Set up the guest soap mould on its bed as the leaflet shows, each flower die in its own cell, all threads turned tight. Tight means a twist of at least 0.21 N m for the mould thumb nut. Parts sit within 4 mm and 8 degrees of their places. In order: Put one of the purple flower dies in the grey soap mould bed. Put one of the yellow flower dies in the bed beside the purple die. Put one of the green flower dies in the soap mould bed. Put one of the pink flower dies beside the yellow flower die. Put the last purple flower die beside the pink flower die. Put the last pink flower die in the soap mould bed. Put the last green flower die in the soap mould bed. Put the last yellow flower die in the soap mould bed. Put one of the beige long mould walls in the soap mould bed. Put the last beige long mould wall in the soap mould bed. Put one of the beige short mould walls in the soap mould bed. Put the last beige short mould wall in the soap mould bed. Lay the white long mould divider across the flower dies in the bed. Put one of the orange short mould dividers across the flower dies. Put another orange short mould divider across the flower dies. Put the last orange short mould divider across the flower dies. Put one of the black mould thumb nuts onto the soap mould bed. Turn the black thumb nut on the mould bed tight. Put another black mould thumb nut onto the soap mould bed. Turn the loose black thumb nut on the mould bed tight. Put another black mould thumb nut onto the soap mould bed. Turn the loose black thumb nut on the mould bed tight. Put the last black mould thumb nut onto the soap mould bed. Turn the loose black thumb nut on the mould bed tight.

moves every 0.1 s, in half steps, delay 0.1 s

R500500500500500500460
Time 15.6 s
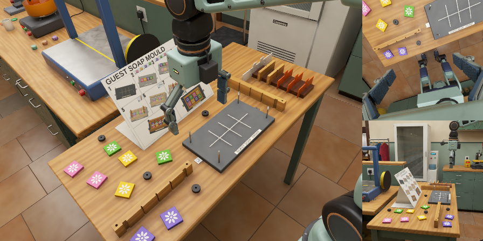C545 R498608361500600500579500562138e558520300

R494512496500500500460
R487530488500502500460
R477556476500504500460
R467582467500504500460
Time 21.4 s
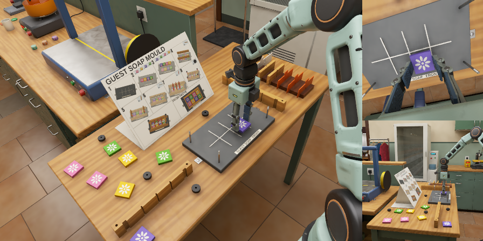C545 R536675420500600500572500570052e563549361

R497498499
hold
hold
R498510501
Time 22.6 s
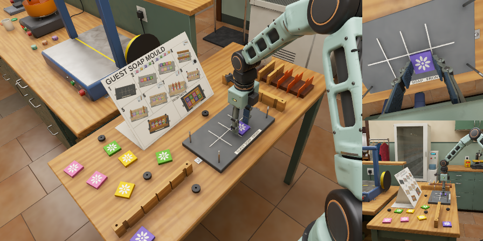C545 R535679420500600500572500570052e562550362

R500500500500500500506
hold
hold
R500496500
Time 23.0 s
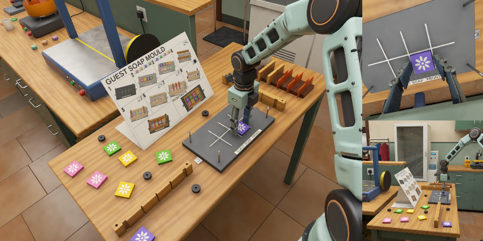C545 R535679420500600500572500570059e562550362

R497480499
R489458493
R465442478500494500500
R439438464500490500516
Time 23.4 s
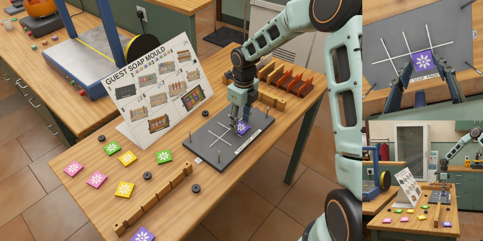C545 R534674420500600500572500569058e562548360

R415450452500486500500
R402464444500484500500
R391476437498484501500e461488480
R393486436498484501500e460496489
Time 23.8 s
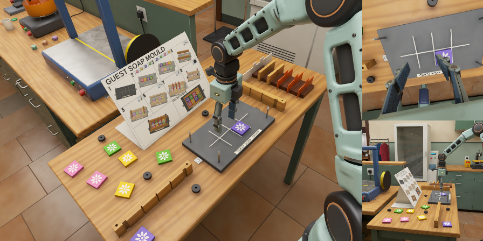C545 R517663410500600501565499576074e556541352

R391494437500484500500e454500489
R390498435500484500500
R391502437498484501500
R391504437498482501500
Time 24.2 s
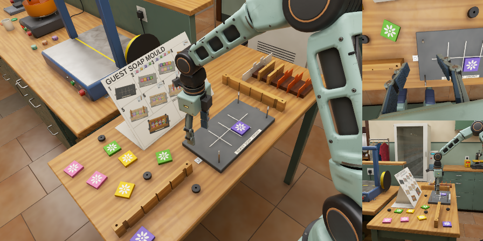C545 R495661398500600501556499583074e545541349

R391506437500482500500
R393506436501484502500
R391510437501484502500
R393514436501484502500
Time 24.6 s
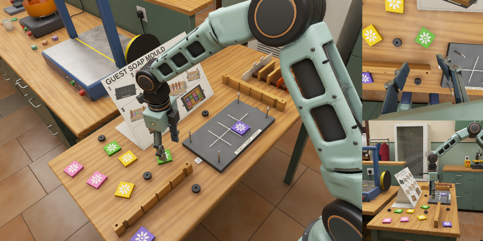C545 R471662385501600500545500590074e532545348

R395518437501484502500e435540495
R398522440500484500500
R407532448500486500500
R420538454499486503500
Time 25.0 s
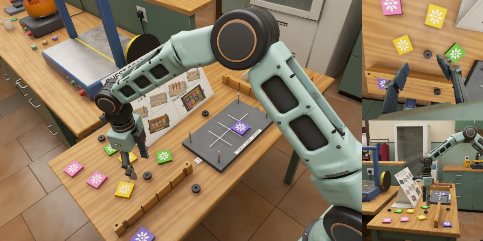C545 R444666370501600500532499595074e516554347

R449538469
R476536485501496502500
R492520496
R498506501
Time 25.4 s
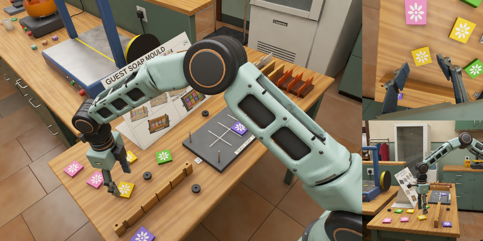C545 R431674363501600500525500597074e506563345

hold
hold
hold
R500516500
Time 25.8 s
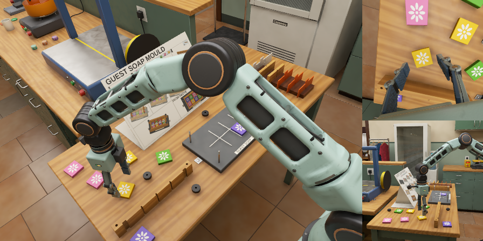C545 R431675363500600500525500597074e505564345

R498534501
R498540501500498500500
R500532500
R502520499
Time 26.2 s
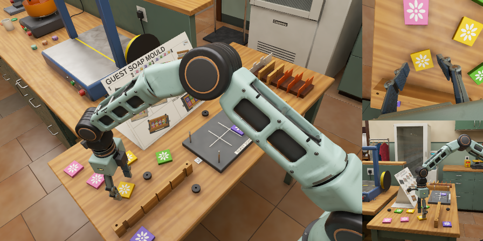C545 R431680363500600500525500597074e504567346

R500510500500500500473
R500506500
hold
hold
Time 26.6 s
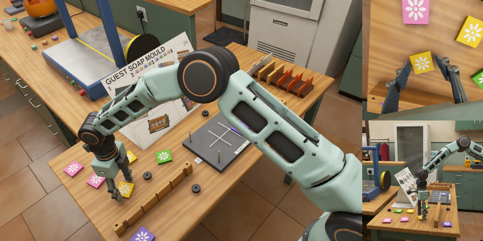C545 R431684363500600500524500597063e503568346

hold
R505478502
R516456509
R542444523500490500500
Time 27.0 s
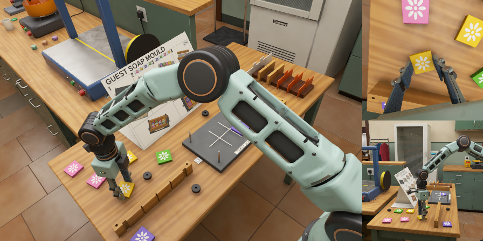C545 R431684363500600500524500597052e504567346

R568440537500478500500
R591446548498470501500
R605458556497466499500e589454530
R608470559499466498500e588462528
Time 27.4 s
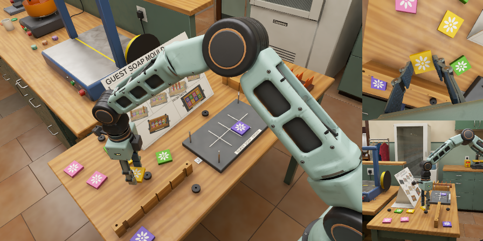C545 R446670370499600501510499599052e517555349

R608476559499466498500
R610478559499466498500
R610480559499468498500
R612484560499466498500
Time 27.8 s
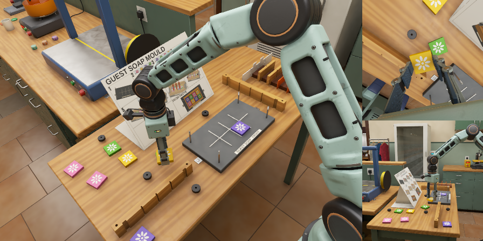C545 R470664383499600500484499599052e537547353

R612486560499466498500
R611490561500466500500
R611494561500466500500
R610506559500466500500e573506515
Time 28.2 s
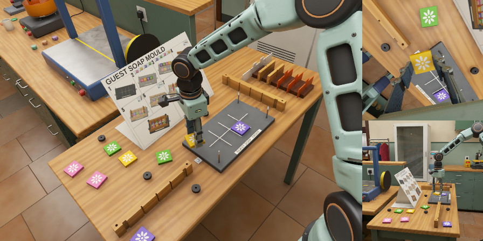C545 R496661395499600500459500591052e555543354

R608518559501466497500e571516520
R592538550502468499500e555524523
R571552539500472500500
R541554521501482497500
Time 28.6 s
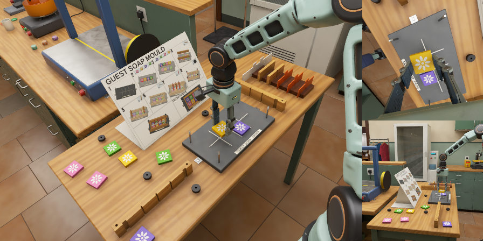C545 R519665407499600500437500578052e570546357

R519544510502492499500
R503522501
hold
R499500498
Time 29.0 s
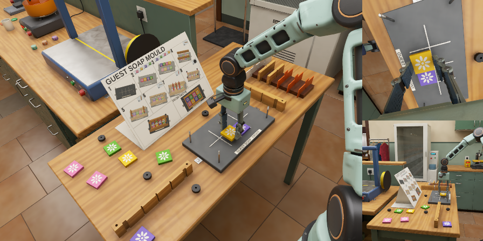C545 R525674410500600500430500572052e573550362

R500500500
R500502500
R502512499500498500500
R503524497
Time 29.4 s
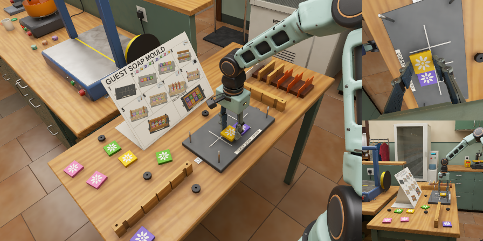C545 R525675410500600500431500572052e573550362

R503524497
R502516499
R500508500
hold
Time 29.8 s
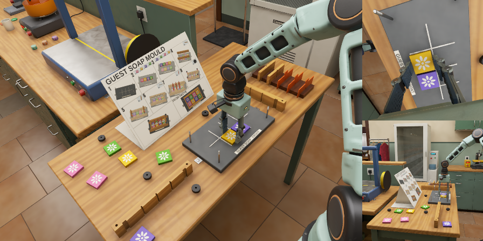C545 R526679410500600500430500571052e572552363

hold
R500502500500498500510
R500502500500498500506
hold
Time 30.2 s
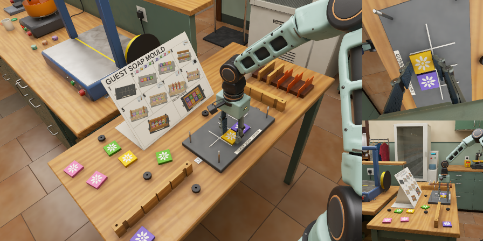C545 R525680410500600501430500571054e572552363

hold
hold
hold
R496488501500504500516
R492468501500508500500
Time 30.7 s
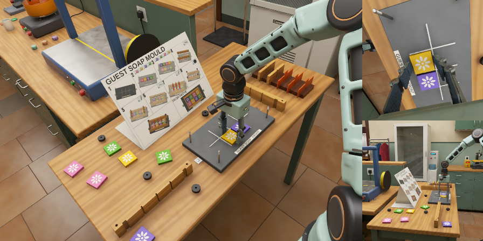C545 R525680410500600500429500571058e572552364

R470462500500512500500
R436468499500518500500
R405480495500522500500
R387492487500524500500
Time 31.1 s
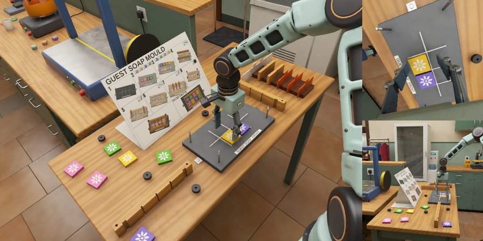C545 R518673410500600501436499577074e568550362

R380498479500524500500
R383498474500526500500e425520505
R384498465500526500500
R385498458500526500500
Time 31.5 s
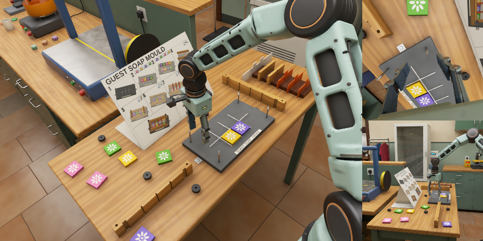C545 R493671407500600500452500588074e551553364

R394500457500524500500
R407504459500522500500
R429512468501516502500
R454520478501508502500
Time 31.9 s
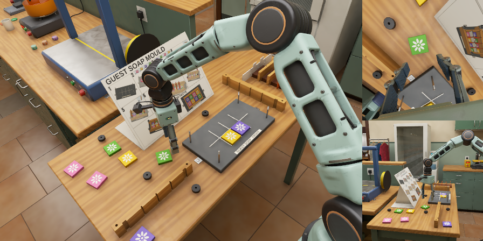C545 R471671399501600500467500594074e534558362

R480518490501504502500
R493510498
R500502500
hold
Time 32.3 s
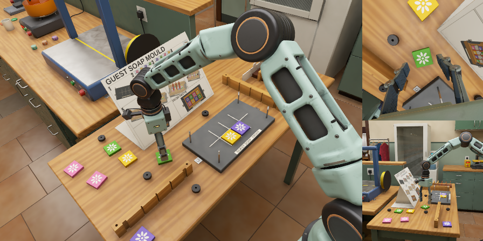C545 R462675395500600500474500597074e529560361

hold
R500518500
R500534500500498500500
R500540500
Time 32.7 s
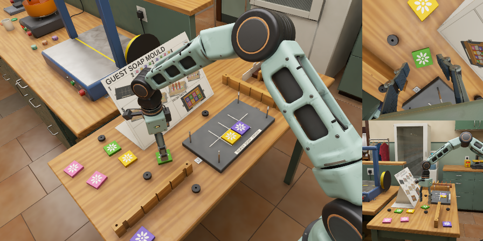C545 R462675395500600500474500596074e529561362

R500534500
R500522500
R500510500500500500473
R500504500
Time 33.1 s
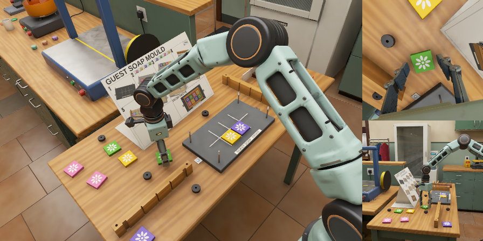C545 R463683395500600500473500596074e527565363

R500504500
hold
hold
hold
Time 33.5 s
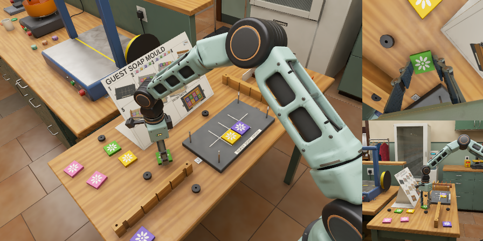C545 R462684395500600500473500596052e527565363

hold
R500480500
R503456501
R513430506500496500500e529466492
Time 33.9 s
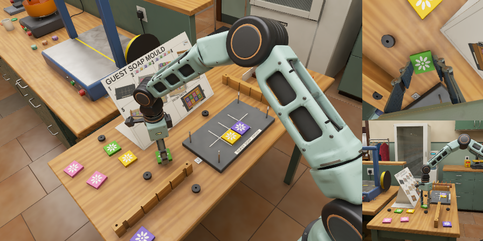C545 R462681395500600500473500596052e527564363

R526412512500490500500e542458492
R548408523500486500500
R571418532499484498500
R591446542497484499500
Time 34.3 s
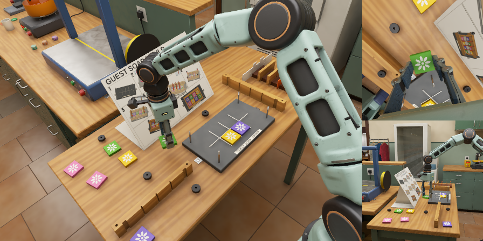C545 R469665398500600501467499594052e536554360

R604474548497484499500
R611492550500484500500
R614498551500482500500
R614504551500482500500
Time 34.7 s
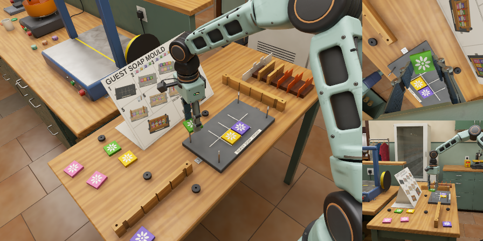C545 R494657408500600500453499589052e552548359

R614508553499484498500e568504508
R612512552499484498500
R614516551501482497500
R611524550502482499500
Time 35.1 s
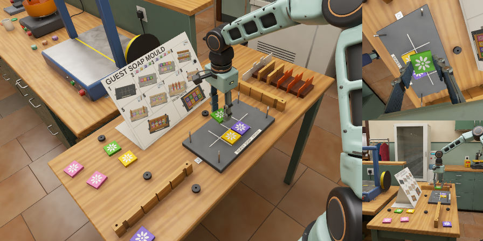C545 R520659419500600500442500581052e567548360

R606534547500484500500
R594546543500486500500
R573554533502488499500
R543550519502490499500
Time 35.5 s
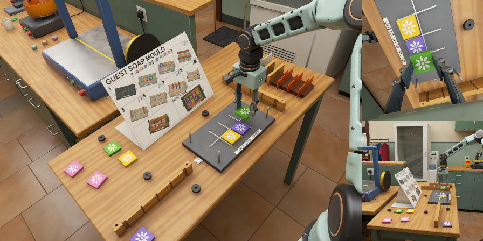C545 R542668428500600500433500574052e579554363

R517542507
R505522502
hold
R500498500
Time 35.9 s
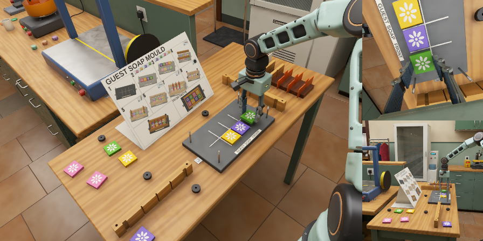C545 R546675430500600500430500572052e582558366

hold
R500502500
R500512500
R500520500
R500520500
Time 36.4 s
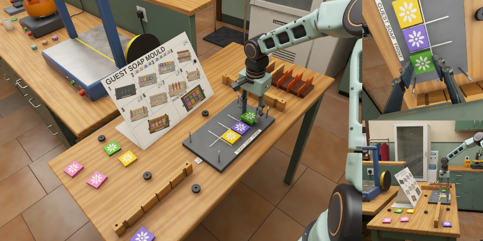C545 R546676430500600500430500572052e582559367

R499516498
hold
hold
hold
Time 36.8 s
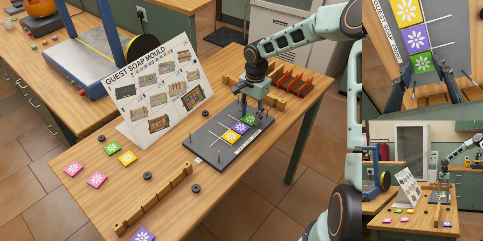C545 R546679430500600500430500572052e582560368

R501500502500500500510
R501500502500500500506
R500500500
hold
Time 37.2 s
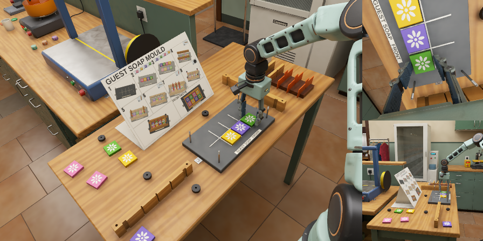C545 R546679430500600500430500572058e582560368

R499496498
R495484498e504492494
R487468494e500484489
R470458481e488474483
